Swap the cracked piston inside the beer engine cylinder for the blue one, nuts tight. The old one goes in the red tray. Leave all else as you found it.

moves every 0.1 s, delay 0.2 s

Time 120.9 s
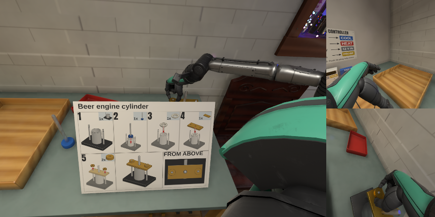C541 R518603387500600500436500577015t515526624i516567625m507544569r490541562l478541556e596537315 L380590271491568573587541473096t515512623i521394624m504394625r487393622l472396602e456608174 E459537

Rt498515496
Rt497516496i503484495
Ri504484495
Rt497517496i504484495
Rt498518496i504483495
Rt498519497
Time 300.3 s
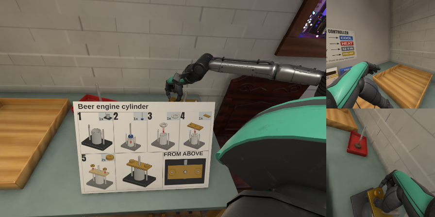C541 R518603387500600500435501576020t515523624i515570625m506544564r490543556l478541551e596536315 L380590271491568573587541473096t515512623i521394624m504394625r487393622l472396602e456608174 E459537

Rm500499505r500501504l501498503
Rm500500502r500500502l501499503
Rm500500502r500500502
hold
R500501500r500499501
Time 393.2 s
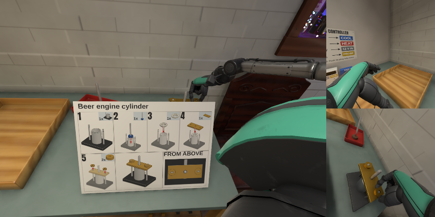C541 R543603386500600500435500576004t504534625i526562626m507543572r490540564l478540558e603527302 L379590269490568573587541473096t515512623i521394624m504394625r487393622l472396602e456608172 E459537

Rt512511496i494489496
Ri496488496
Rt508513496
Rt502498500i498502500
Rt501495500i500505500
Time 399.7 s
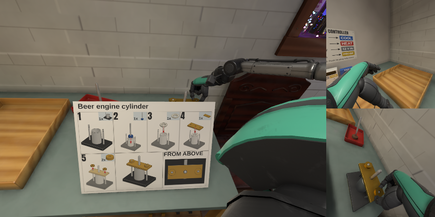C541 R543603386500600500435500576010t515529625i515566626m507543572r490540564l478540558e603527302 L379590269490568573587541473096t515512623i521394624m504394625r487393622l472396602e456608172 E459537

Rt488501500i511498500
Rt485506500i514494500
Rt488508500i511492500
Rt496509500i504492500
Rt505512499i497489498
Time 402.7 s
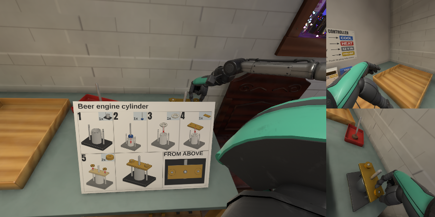C541 R543603386500600500435500576001t501536624i528560626m507543572r490540564l478540558e603527302 L379590269490568573587541473096t515512623i521394624m504394625r487393622l472396602e456608172 E459537

Rt513509497i494491496
Rt513510497i494490496
Rt513512496i495489496
Ri495488496
Rt509514496
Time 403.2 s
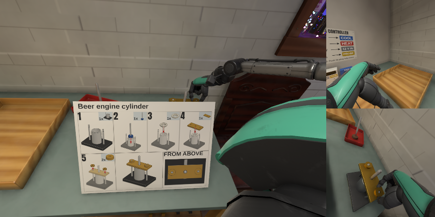C541 R543603386500600500435500576009t507531625i521565626m507543572r490540564l478540558e603527302 L379590269490568573587541473096t515512623i521394624m504394625r487393622l472396602e456608172 E459537

Rt503498500i498501500
Rt502495500i500504500
Rt499496500i502504500
Rt494498500i507501500
Rt487503500i512497500
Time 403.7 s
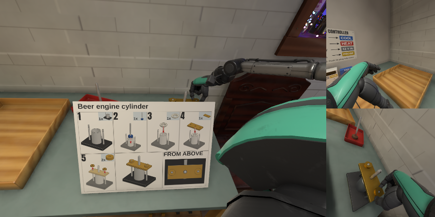C541 R543603386500600500435500576014t514527625i515568626m507543572r490540564l478540558e603527302 L379590269490568573587541473096t515512623i521394624m504394625r487393622l472396602e456608172 E459537

Rt485507500i514493500
Rt489509499i510492499
Rt498510499i502491499
Rt507512499i496489498
Rt510512499i493487497
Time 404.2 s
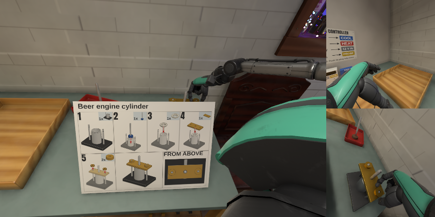C541 R543603386500600500435500576008t499530625i530564626m507543572r490540564l478540558e603527302 L379590269490568573587541473096t515512623i521394624m504394625r487393622l472396602e456608172 E459537

Rt511508500i494491498
Rt511507499i494491497
Rt512508498
Rt511509497i494491496
Rt512509497i494490496
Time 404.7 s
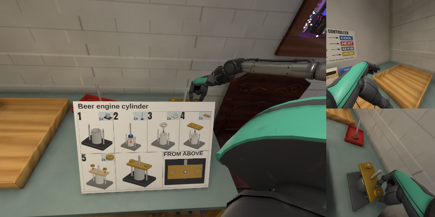C541 R543603386500600500435500576003t502534625i527561626m507543572r490540564l478540558e603527302 L379590269490568573587541473096t515512623i521394624m504394625r487393622l472396602e456608172 E459537

Ri493490496
Rt511511496i494489496
Rt510512496i495488496
Rt509513496
Rt503499500i498501500
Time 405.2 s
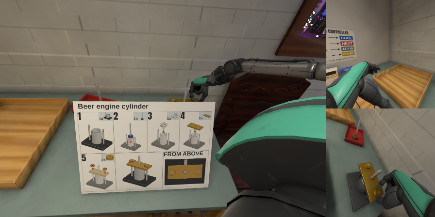C541 R543603386500600500435500576009t510530625i519565626m507543572r490540564l478540558e603527302 L379590269490568573587541473096t515512623i521394624m504394625r487393622l472396602e456608172 E459537

Rt501496500i499504500
Rt499495500i500505500
Rt495497500i504503500
Rt489501500i510499500
Rt485505500i514495500
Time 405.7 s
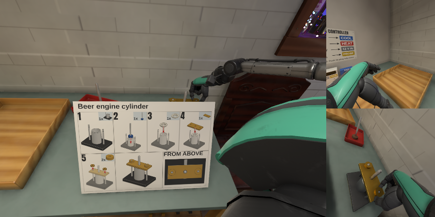C541 R543603386500600500435500576015t515527625i515569626m507543572r490540564l478540558e603527302 L379590269490568573587541473096t515512623i521394624m504394625r487393622l472396602e456608172 E459537

Rt487508500i513493500
Rt495509499i506492499
Rt504511499i498489498
Rt510513498i493487496
Rt511508500i494490498
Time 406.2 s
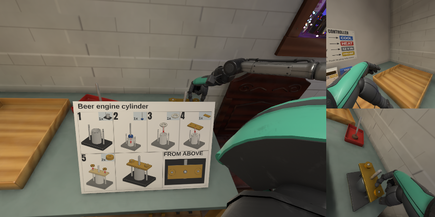C541 R543603386500600500435500576007t498532625i531563626m507543572r490540564l478540558e603527302 L379590269490568573587541473096t515512623i521394624m504394625r487393622l472396602e456608172 E459537

hold
Rt511507499i495492497
Rt511508498i494492496
Rt512508497i493491496
Rt512509497i493491496
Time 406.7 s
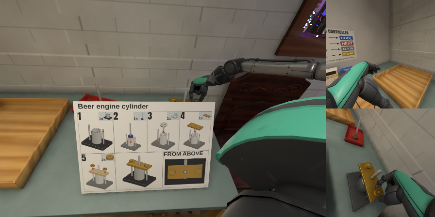C541 R543603386500600500435500576002t503535625i528560626m507543572r490540564l478540558e603527302 L379590269490568573587541473096t515512623i521394624m504394625r487393622l472396602e456608172 E459537

Rt512510496i494490496
Rt511512496i495489496
Rt510513496
Rt505513496
Rt502507498i499493499
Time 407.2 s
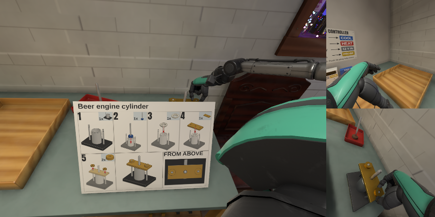C541 R543603386500600500435500576009t511530624i518565626m507543572r490540564l478540558e603527302 L379590269490568573587541473096t515512623i521394624m504394625r487393622l472396602e456608172 E459537

Rt501499499i499501500
Rt502495500i499505500
hold
hold
hold
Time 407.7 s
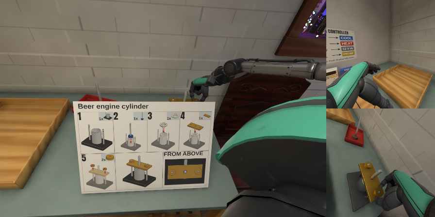C541 R543603386500600500435500576014t515527624i515568626m507543572r490540564l478540558e603527302 L379590269490568573587541473096t515512623i521394624m504394625r487393622l472396602e456608172 E459537

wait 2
Ri500499500m500500501r500500501
Rt500499500m500500502r500500502l500499501
Rt500502500i500498500
Rt500505500i500494500
Ri500494500l501500501
Rt500505500i500493500
Rt500502500i500498499
Rt500504499i501493498
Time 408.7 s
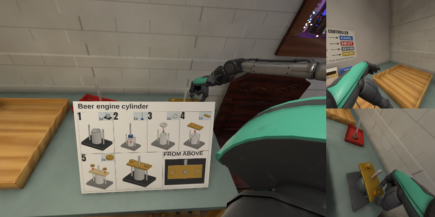C541 R543603386500600500435500576012t515528624i515567626m507543574r490540566l478539559e603527302 L379590269490568573587541473096t515512623i521394624m504394625r487393622l472396602e456608172 E459537

Rt501508498i502489497m500500497r500500497l500500498
Rt501511496i502486496
Rm500500497l501500497
Rm500500497r500500497l501500497
Rm500500497r500500497
Rm500500497l500500498
Rm500500497r500500497l500500498
hold
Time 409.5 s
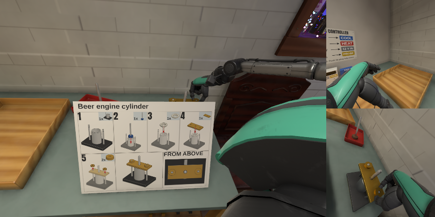C541 R543603386500600500435500576010t516529624i515565625m507543569r490540561l479539555e603527302 L379590269490568573587541473096t515512623i521394624m504394625r487393622l472396602e456608172 E459537

Rm500500497r500501497l500501498
hold
Rm500500497l500501498
Rm500501498r499501499
hold
hold
Rm500501499r500501499l500501499
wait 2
Rt501509498i502491498m500500501r500500501l500499501
Rt500498500i500502500m500499502r500499502l500499502
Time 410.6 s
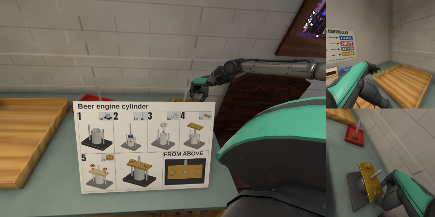C541 R543603386500600500435500576012t516529624i515566626m507545564r490542557l478541552e603527302 L379590269490568573587541473096t515512623i521394624m504394625r487393622l472396602e456608172 E459537

Rt499495500i500505500m500499503r500499503
Rt495496500i505504500m500500503r500499503l501500502
Rt489500500i511500500m500500503l501500502
Rt485505500i514495500r500500502
Rt487507500i512493500m500500502l500500502
Rt495509500i505491499r500500502
Rt504511499i498489498
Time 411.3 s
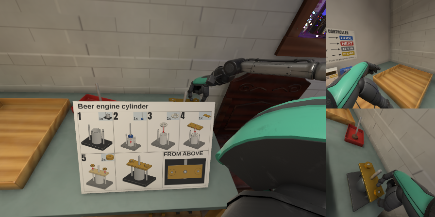C541 R543603386500600500435500576011t501529624i529565626m507544567r490541561l479540555e603527302 L379590269490568573587541473096t515512623i521394624m504394625r487393622l472396602e456608172 E459537

Rt509513499i493487497m500500501
Rt511508499
Ri494491497m500500501
Rt511507499l501499501
Rt511508498i494491496r500500501
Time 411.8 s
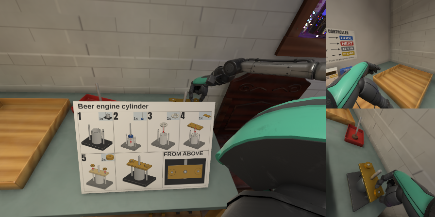C541 R543603386500600500435500576003t502535624i528560626m507544569r490541562l478540556e603527302 L379590269490568573587541473096t515512623i521394624m504394625r487393622l472396602e456608172 E459537

Rt512508497i494491496
Rt512509497i493491496
Rt512510496i493490496m500500501
Rt511512496
Rt510513496i496488496
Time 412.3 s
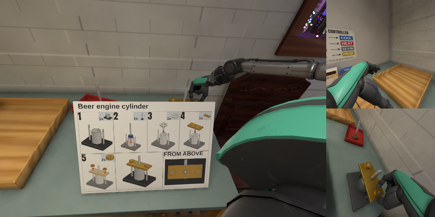C541 R543603386500600500435500576009t508531624i522564626m507545569r490541563l479539557e603527302 L379590269490568573587541473096t515512623i521394624m504394625r487393622l472396602e456608172 E459537

Rt505500500i497500500
Rt503497500i498503500
Rt501496500i499504500
Rt497497499i502502499
Rt491499500i508500500
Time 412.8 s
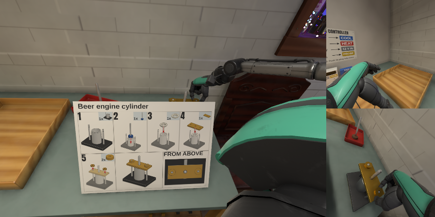C541 R543603386500600500435500576015t516527624i515568626m507545570r490541563l479539557e603527302 L379590269490568573587541473096t515512623i521394624m504394625r487393622l472396602e456608172 E459537

Rt486504500i514496500
Rt485507500i514493500
Rt491508500i508492500
Rt501510499i500490498
Rt508512498i494488497
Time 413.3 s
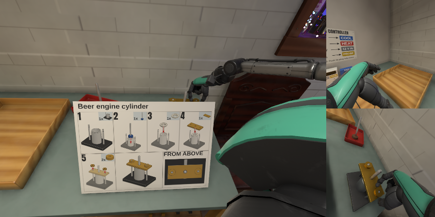C541 R543603386500600500435500576010t500530624i530565626m507545570r490541563l479539557e603527302 L379590269490568573587541473096t515512623i521394624m504394625r487393622l472396602e456608172 E459537

Rt510513498i493487496
Rt510508499i494490497
Rt511507499i495491497
Rt511508498i494491496
Rt512508498
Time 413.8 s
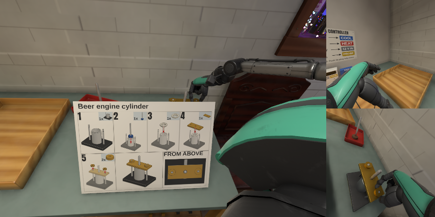C541 R543603386500600500435500576003t502535624i528560626m507545570r490541563l479539557e603527302 L379590269490568573587541473096t515512623i521394624m504394625r487393622l472396602e456608172 E459537

Rt512509497i493490496
Rt513510497i494490496
Rt513511496i494489496
Ri495488496
Rt509513496
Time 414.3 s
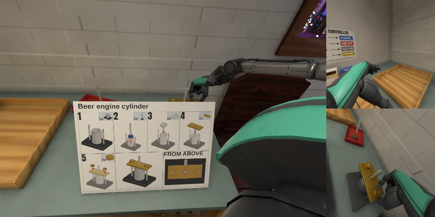C541 R543603386500600500435500576010t509530624i521565626m507545570r490541563l479539557e603527302 L379590269490568573587541473096t515512623i521394624m504394625r487393622l472396602e456608172 E459537

Rt503499500i497501500
Rt502496500i499504500
Rt499496500i501503500
Rt494498500i506501500
Rt488502500i512497500
